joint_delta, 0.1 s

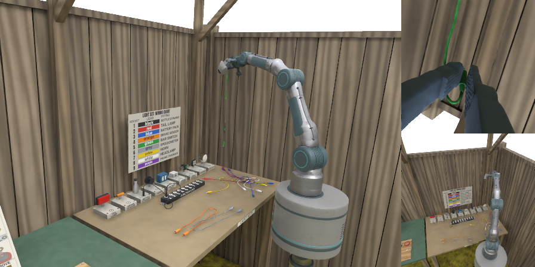R joints 31 21 60 3 24 -3, 716 -397 1577, 84 -47 -26, 49 87 0, 10. Torso joints 257. Base. Camera -196 1503 1619, 48 -85 -23, -87 -50 5

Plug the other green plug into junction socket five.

R500500500500500500496 B500500500
